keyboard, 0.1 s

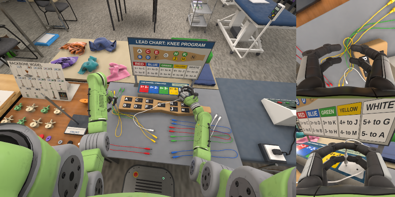R 252 655 551, -32 0 95, 95 0 32, 0, tips 19 -7 133, 18 4 132, -18 10 131, -18 -10 131. L -257 688 417, 0 100 0, 48 0 88, 19, tips 18 18 130, 18 -17 130, -18 -17 130, -18 17 130. Base. Camera 1542, 0 82 57, 100 0 0

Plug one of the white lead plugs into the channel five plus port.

R> f1
